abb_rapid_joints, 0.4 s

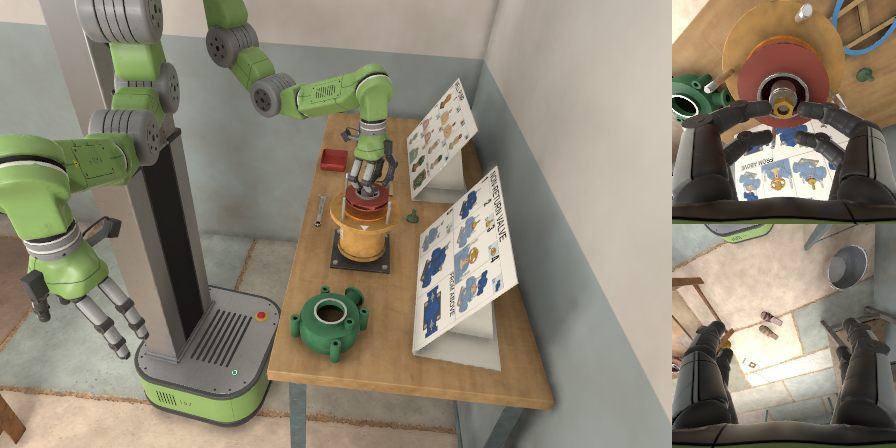R joints 73 -17 88 46 110 160 47, 203 -590 304, 0 0 -100, 99 -17 0, 126, tips 18 -74 147, 18 74 147, -18 74 147, -18 -74 147. L joints -23 6 37 72 128 138 34, 527 6 220, 12 -6 -99, 44 90 0, 24, tips 18 20 131, 18 -20 131, -18 -20 131, -18 20 130. Torso joints 827. Base. Camera 619 -922 836, -15 77 -62, 97 23 5
T_ROB_R: MoveAbsJ [72.7,-16.9,87.7,46.0,109.8,159.6,46.9], vmax, fine, tool0;
T_ROB_R: g_MoveTo 126.1;
T_ROB_R: Set_thumb [18.4,-73.9,146.7];
T_ROB_R: Set_index [18.4,73.7,146.7];
T_ROB_R: Set_middle [-18.4,73.7,146.7];
T_ROB_R: Set_ring [-18.4,-73.7,146.7];
T_ROB_L: MoveAbsJ [-23.0,6.3,37.3,72.4,127.6,138.4,34.3], vmax, fine, tool0;
T_ROB_L: g_MoveTo 24.3;
T_ROB_L: Set_thumb [18.2,20.4,130.5];
T_ROB_L: Set_index [18.4,-20.0,130.7];
T_ROB_L: Set_middle [-18.4,-19.8,130.5];
T_ROB_L: Set_ring [-18.4,20.0,130.4];
Set_torso [826.8];
Set_base [0.0,0.0,0.0];

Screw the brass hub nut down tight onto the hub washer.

T_ROB_R: Set_index [18.4,73.6,146.7];
T_ROB_R: Set_middle [-18.4,73.6,146.7];
T_ROB_R: Set_ring [-18.4,-73.6,146.7];
T_ROB_L: MoveAbsJ [-23.7,10.6,31.7,74.0,115.7,147.1,79.9], vmax, fine, tool0;
T_ROB_L: g_MoveTo 24.1;
T_ROB_L: Set_thumb [18.2,20.3,130.5];
T_ROB_L: Set_index [18.4,-19.7,130.5];
T_ROB_L: Set_middle [-18.4,-19.3,130.6];
T_ROB_L: Set_ring [-18.4,20.1,130.3];
